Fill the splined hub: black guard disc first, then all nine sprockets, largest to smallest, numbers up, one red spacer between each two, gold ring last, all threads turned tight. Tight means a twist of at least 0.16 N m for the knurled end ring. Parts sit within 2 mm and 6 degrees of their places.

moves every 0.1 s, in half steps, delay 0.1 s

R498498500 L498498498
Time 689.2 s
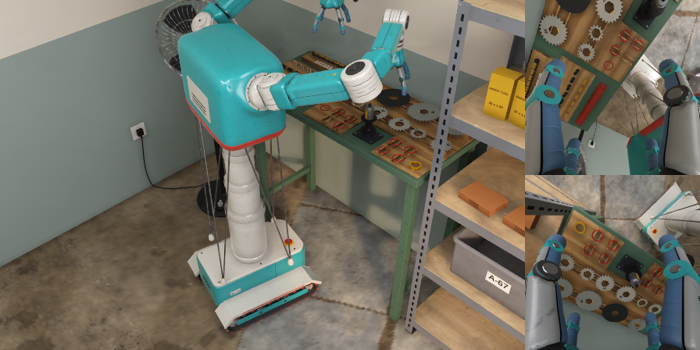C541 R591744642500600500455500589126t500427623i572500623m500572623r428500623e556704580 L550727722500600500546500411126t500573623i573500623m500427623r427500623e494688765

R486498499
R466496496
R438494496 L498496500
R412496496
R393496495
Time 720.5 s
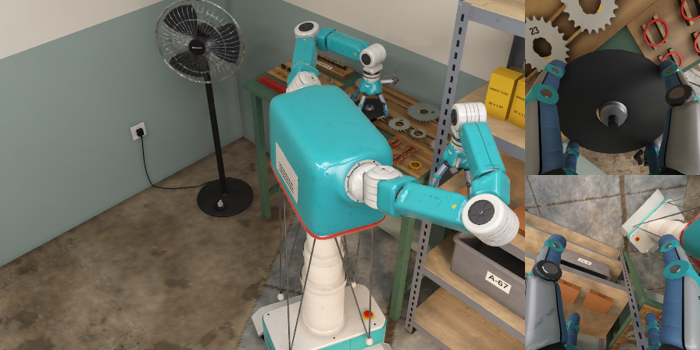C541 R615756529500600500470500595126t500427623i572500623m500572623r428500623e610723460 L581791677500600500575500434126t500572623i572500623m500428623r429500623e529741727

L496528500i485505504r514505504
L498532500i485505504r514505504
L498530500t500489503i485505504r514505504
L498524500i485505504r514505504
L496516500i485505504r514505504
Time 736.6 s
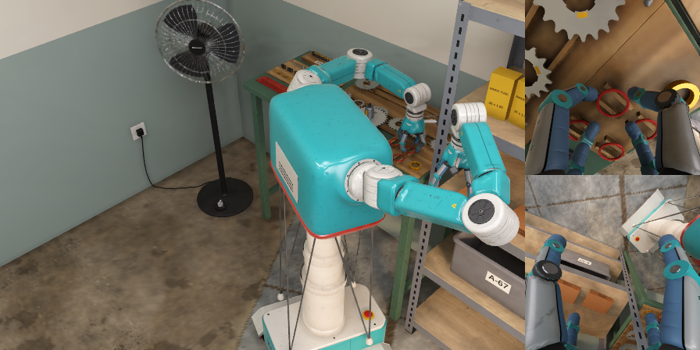C541 R615756529500600500470500595126t500427623i572500623m500572623r428500623e609723460 L615815647500600500564500423050t500532623i532500623m500468623r468500623e573760706

L500512498
hold
L498498500
Lt500495500i496500500m500504500r504500500
Lt500487500i488500500m500512500r512500500
Lt500488500r512500500
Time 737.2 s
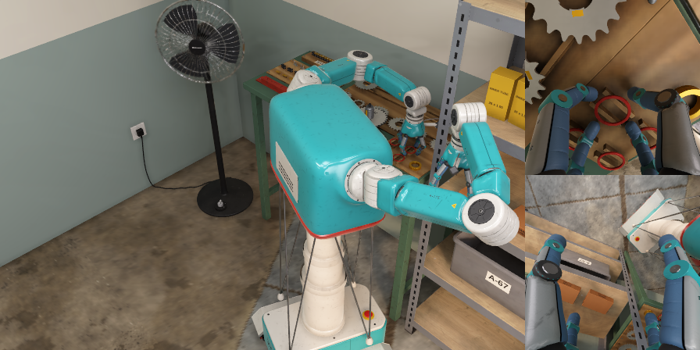C541 R615756529500600500470500595126t500427623i572500623m500572623r428500623e609723460 L615817646500600500564500423049t500531623i531500623m500469623r468500623e573761706

Lt500496498i494500498m500506498r506500498
Lr505500497
hold
Lm500505498r504500498
hold
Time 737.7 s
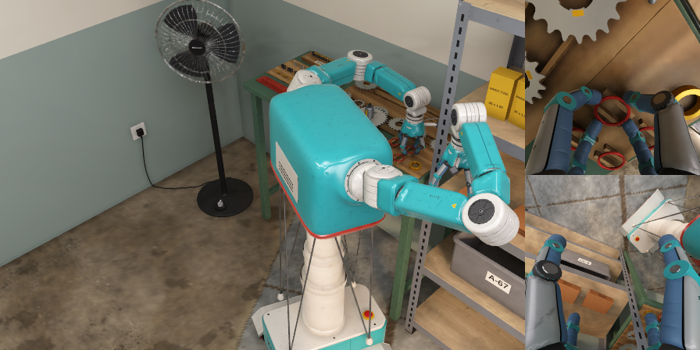C541 R615756529500600500470500595126t500427623i572500623m500572623r428500623e609723460 L615817646500600500564500423040t500526622i526500623m500473623r473500623e573761706

hold
L498480500
L498460500
L500434500
L500416498
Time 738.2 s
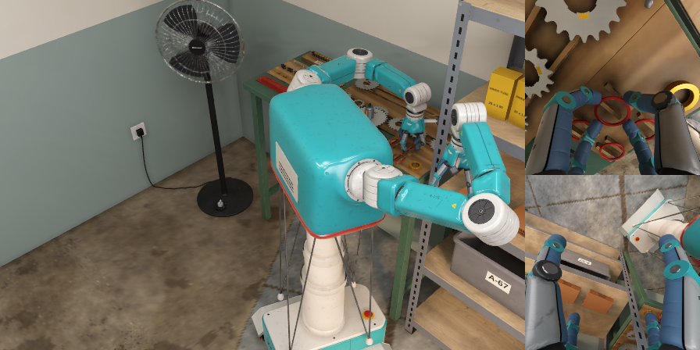C541 R615756529500600500470500595126t500427623i572500623m500572623r428500623e609723460 L615810646500600500564500423040t500526622i526500622m500473623r473500623e574757706

L496402500
L490396507
L472404524
L451422541
L434448557
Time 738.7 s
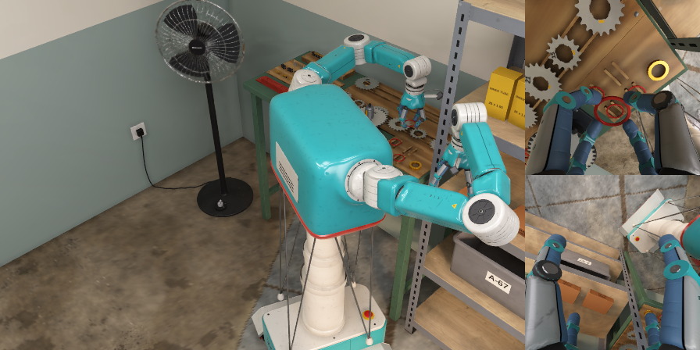C541 R615756529500600500469500595126t500427623i572500623m500572623r428500623e609723460 L609786651500600500564500423040t500526622i526500622m500473623r473500623e569744711

L426470565
L422488567
L424496565
L434498557
L445498546
